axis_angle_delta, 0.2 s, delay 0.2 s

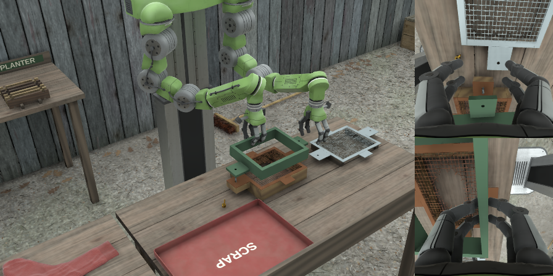R 408 28 140, 0 0 -100, -100 -1 0, 8, tips 18 -11 146, 18 13 146, -18 13 146, -18 -11 146. L 496 281 107, 0 0 -100, 100 1 0, 75, tips 18 46 146, 18 -45 146, -18 -46 146, -18 46 146. Base. Camera 1678 -981 1150, -73 45 -52, 55 83 -5

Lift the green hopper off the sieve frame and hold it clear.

right position: 0.0 0.0 0.6; rotation: -0.61 -0.76 0.21 0.1; gripper: 0.0; thumb: 0.0 3.2 -2.1; index: 0.0 -4.4 -3.3; middle: 0.0 -4.5 -3.3; ring: 0.0 4.5 -3.4
left position: 0.0 0.0 0.0; gripper: 7.6; thumb: 0.0 0.0 0.0; index: 0.0 0.0 0.0; middle: 0.0 0.0 0.0; ring: 0.0 -0.1 0.0
base: 0.0 0.0 0.0
